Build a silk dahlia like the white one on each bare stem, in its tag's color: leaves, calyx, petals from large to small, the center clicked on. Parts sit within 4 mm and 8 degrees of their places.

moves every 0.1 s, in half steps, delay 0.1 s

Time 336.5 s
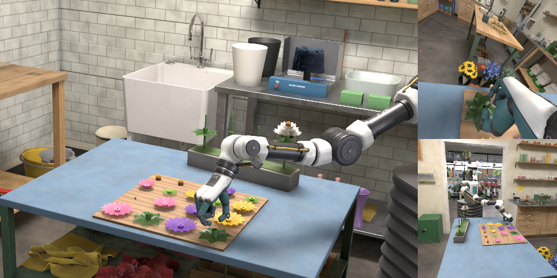C518 R516687629511599487424500435015t517526606i517568607m506543574r491540566l479539560e605639671

hold
R504506500
R502514501
R502522501
R502522501
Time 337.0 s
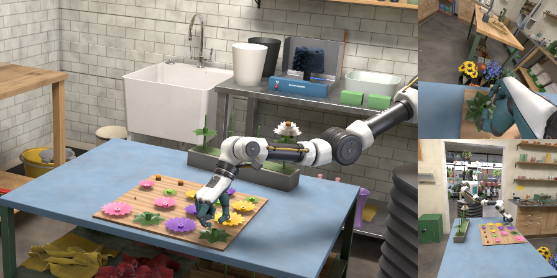C518 R516688628511599487424500435015t517526606i517568607m506543574r491540566l479539560e605638671

R504522500
R504516500t501505500i501495500
R503506499
R503502499500498500500
R503498499500500500500i500495500
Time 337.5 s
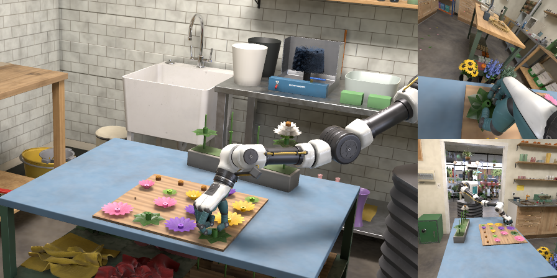C518 R516694629511598487424500435011t517528606i518566607m506543574r491540566l479539560e604638671

Rt500501500
Rt500501500i500495500
Rt500503500i501495500
Rt500500499i500499499
Rt500502498i500498498m500500498r499500498l500500498
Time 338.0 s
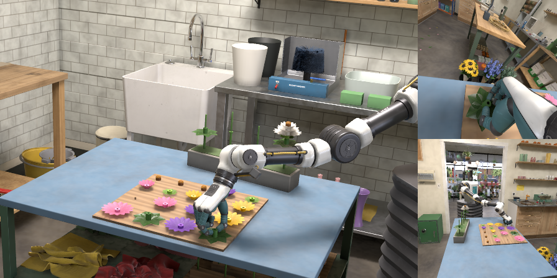C518 R516694629511598487424500435005t518531607i518559608m506543574r491540566l479539560e604637671

Rt501505497i501496497m500500497r500500497
Rm500500497l500500497
Rt500505498i501494498m500500497r500500497
R503496499m500500497r500500497l501500498
Rt500505498m500500497l501500498
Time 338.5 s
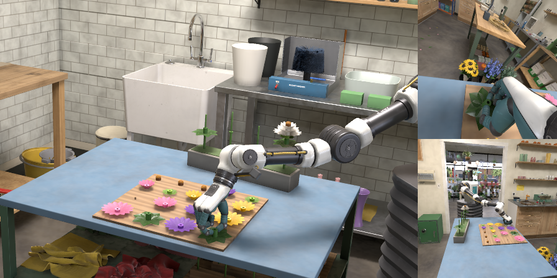C518 R516694629511598487424500435003t518533605i519559607m506543571r491540563l479540557e604637671

R502496501i501493497m500500497r500500497l500500498
Rm500500497l500500498
hold
Rt499505498m500500497r500501497l500501498
R504486500
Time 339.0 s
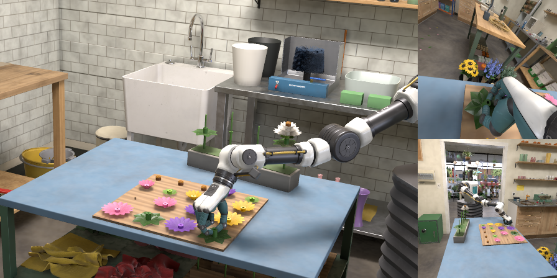C518 R515694629511598487424500435003t519533606i518559608m507544567r491540560l479540554e604636671

R504466500
R504438500m500501498r499501499l500501498
R504412500
R508404517
R514408542r500502499
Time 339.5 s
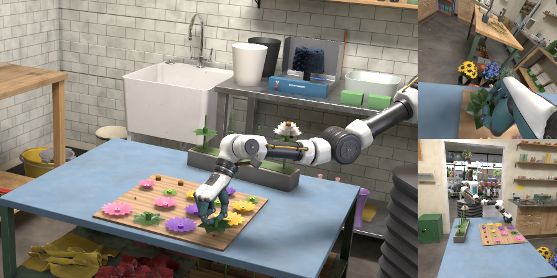C518 R515684629511598487424500435003t518533606i518559608m507544563r490541557l478541551e605638671

R519422573500496500500
R523428594500492500500
R525434608501488498500
R527436614501488498500
R526436615500490500500
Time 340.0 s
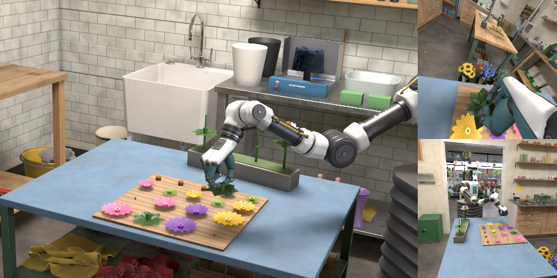C518 R519665647511599487427500432003t518533606i518559608m507545563r490543556l478541551e604644682

R527438614500490500500
R526438615501490498500
R526436615501490498500
R526438615499492497500
R527438614498492499500
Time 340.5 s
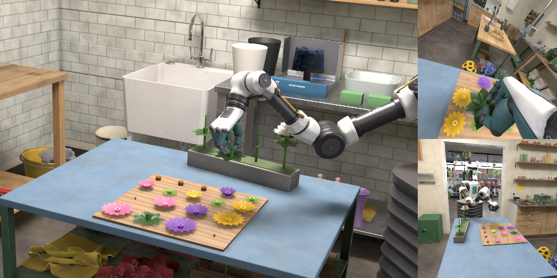C518 R525650677512599489433500426003t518533606i518559608m507545563r490543556l478541551e601644705

R527440614500490500500
R531444615500488500500
R536456618500490500500
R544476619501492498500
R552498616501492498500
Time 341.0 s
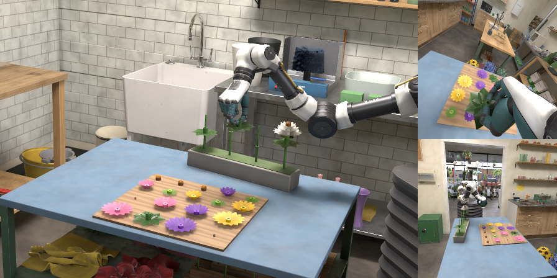C518 R532637706513599490439500421003t518533606i518559608m507545563r490543556l478541551e603635732

R560518613498490499500
R563532608498490499500
R563538602500492500500
R554532584500494500500
R542522561500494500500
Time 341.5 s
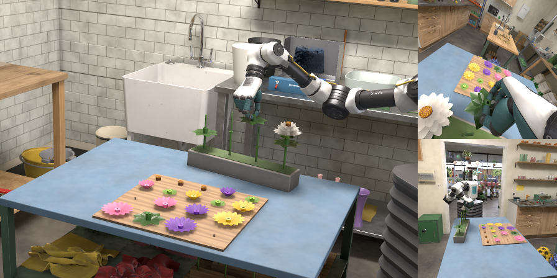C518 R544641733514599490445500416003t518533606i518559608m507545563r490543556l478541551e622627763

R525512536
R511504514
hold
hold
hold
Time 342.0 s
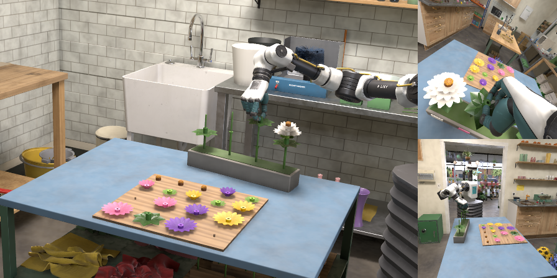C518 R551646744514599491448500415003t518533606i518559608m507545563r490543556l478541551e632617773

hold
hold
R501500498496500500500
R499504497493500501500
R499510497495500502500
R503510499
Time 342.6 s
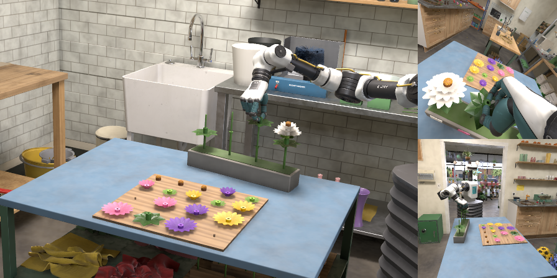C518 R551646744514598488448497415003t518533606i518559608m507545563r490543556l478541551e632618772

R503508499
R503504499
hold
hold
R503498497
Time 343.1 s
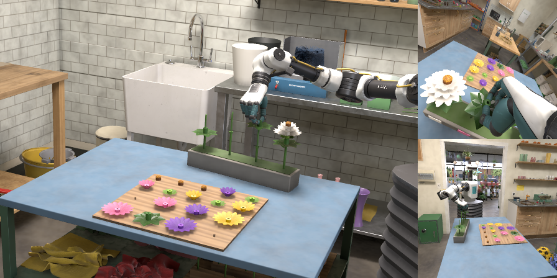C518 R551649744514598487448496415003t518533606i518559608m507545563r490543556l478541551e633618773

hold
hold
R503518499
R503540499
R503556499
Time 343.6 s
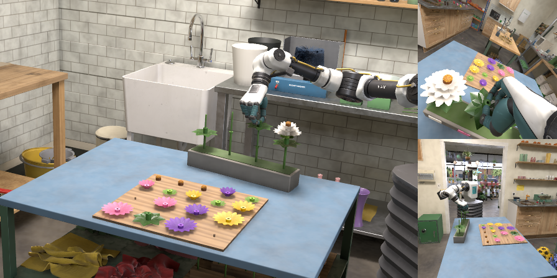C518 R551650744514598488448497415003t518533606i518559608m507545563r490543556l478541551e633618773

R503560499
R502558496
R502548496t499504499i501495497
R502526496t500501499i500498499
R503508499500498500500t500499500i500501500
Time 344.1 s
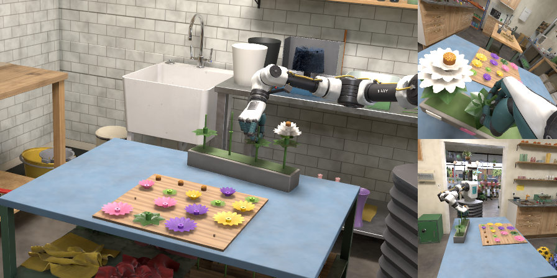C518 R551665744514598487448496415003t518533606i518559608m507545563r490543556l478541551e634623772

Rt500497500i499503500
Rt500494500i500505500
Rt499491502i499509500m500499505r500498504l500500503
Rt499495500i499507500m500498507r500499504l500499503
Ri499504500m500498508r500498507l501498506
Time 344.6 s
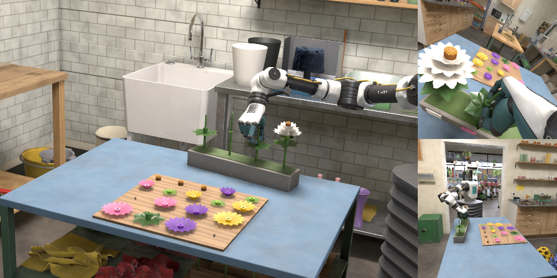C518 R551666744514598487449497414012t518527607i518564608m507544564r490542557l478541551e634625772

Rt500501499m500500506l500499503
Rm500501504r500500504
R502496496m500501503r500500502l500500502
Rr500500502
R502496496
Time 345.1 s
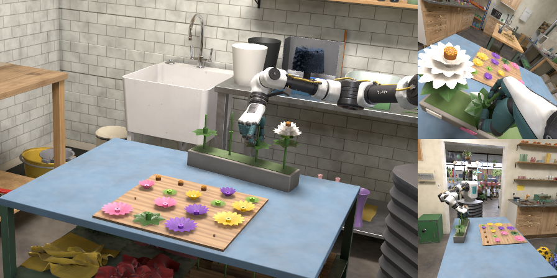C518 R551666744514598487449496414015t517526606i517568608m507543573r490541564l478540556e633625772

Rr500500501l500500502
Rr500500501
hold
R503488499l501499501
R503474499
R503454497
R503438497
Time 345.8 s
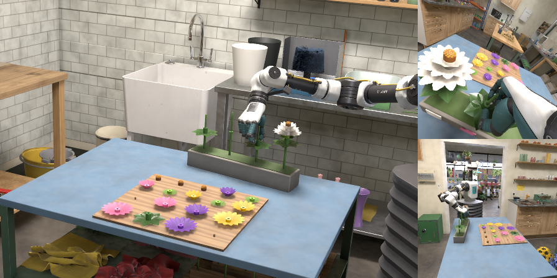C518 R551664744514598487449496414015t517526606i517568608m507543574r490541566l479539560e633624772

R503426499
R503422499
R497432488500506500500t498489502i498511501
R488448473500520500500t497485507i498514506
R476464452500536500500
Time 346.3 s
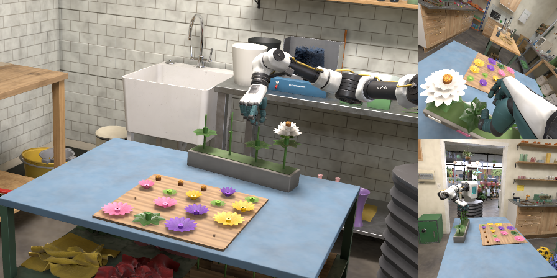C518 R551649744514598488448496414015t517526606i517569608m507543574r490540566l479539560e632619772

R466476436501550498500
R463490423501556498500
R463502417500560500500
R472514421500562500500t501500500
R482528430500562500500
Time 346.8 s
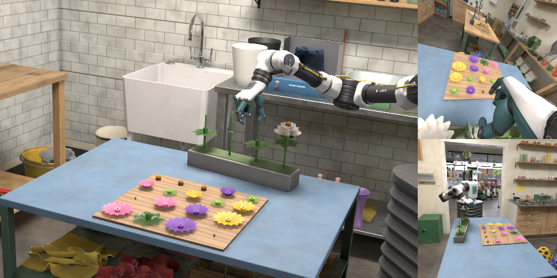C518 R542644728509598484418498443037t514511613i515582614m507543574r490540566l479539560e629626769

R493538439500562500500
R502546448500562500500
R507554452501562498500
R511564452501562498500
R514572449501562498500
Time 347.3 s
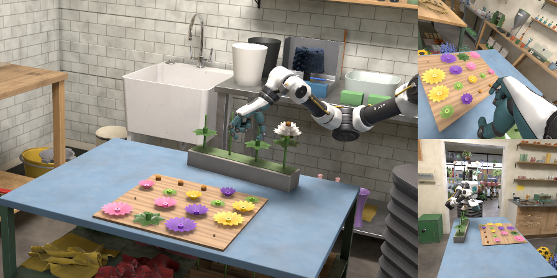C518 R540654713500598481400498493037t515511613i515582614m507543574r490540566l479539560e627650752

R516576450503562499500
R517576448503562497500
R517578448503562497500
R516576450502560496500
R515574452502558496500
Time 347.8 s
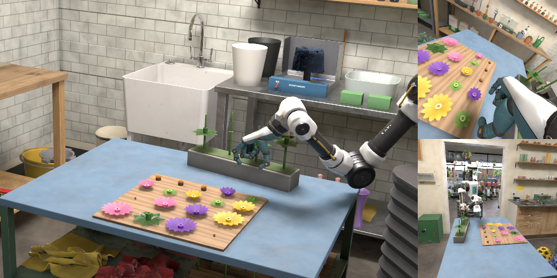C518 R543673701491598483411499546037t515511613i515582614m507543574r490540566l479539560e632674711

R513560458503548497500
R511544467503536499500
R507524481502522501500
R505510494
hold
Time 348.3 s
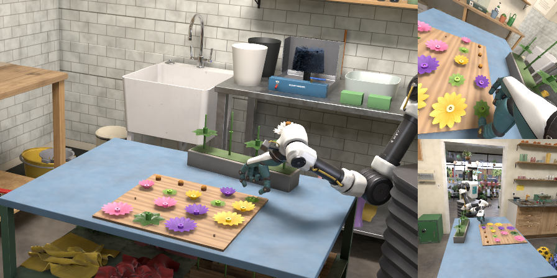C518 R545687692487598488434500575037t515511613i515582614m507543574r490540566l479539560e639677689

hold
hold
hold
hold
R503510499
R504524500
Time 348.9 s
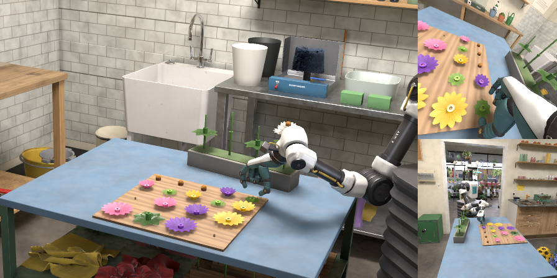C518 R545687692486598489435500576037t515511613i515582614m507543574r490540566l479539560e639677689

R504530500
R503526499
R503522499
R503518499t501504495i501495493
R501508498t501505494
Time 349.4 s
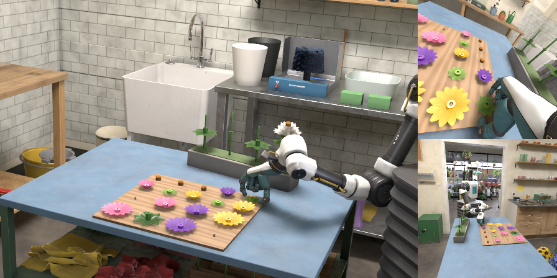C518 R546695692487598489435500576037t515511613i515582614m507543574r490540566l479539560e642678690

R501502498t501505494i501496495
R503500499t500503497i500496499
Rt500504499
Rt500502500r500500499l500500499
Rt500504500i501496499m500500497r500500497l500500497
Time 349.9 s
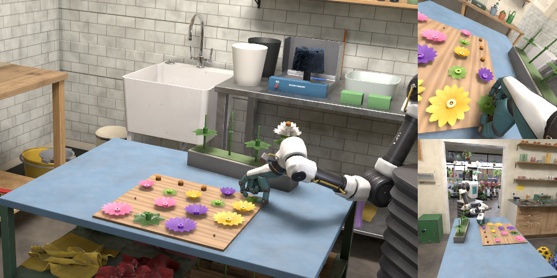C518 R546696692486598489435500576028t516517607i516576608m507543574r490540566l479539560e642678690

Rl501500497
Rt500504499i501494499m500500497r500500497
Rm500500497r500500497l501501497
Rm500500497
Rm500500497r500500497
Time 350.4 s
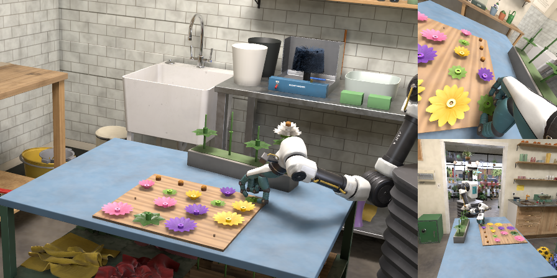C518 R546696692487598489435500576028t517517607i516576608m507544570r490540562l479539556e642678690

R501488498m500500497r500500497l500500498
R503468499
R500448504500496500500m500500497r500501498l500501498
R499436513500486500500
R495430526500470500500
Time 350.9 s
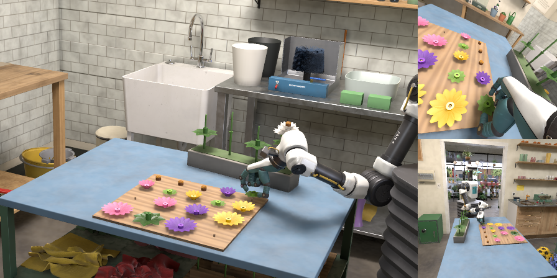C518 R546691692487598488434500575027t517517607i516576608m507544566r491540559l479540553e641678690

R491424538500452500500m500501499r499501499
R490422546500442500500
R488418550500438500500
R488418550500438500500
R490416546500438500500
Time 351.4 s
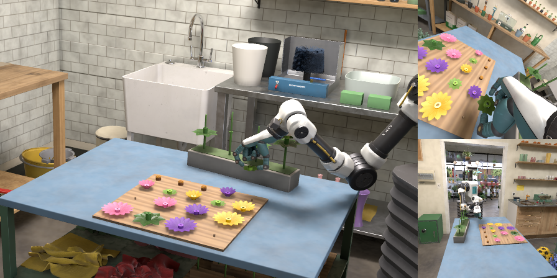C518 R543671703493599484408500538028t517517607i516576608m507544564r490542558l479541552e632673712

R491418544500440500500
R490416546500438500500
R493424545497440501500
R497434545497440501500
R502448547498440499500
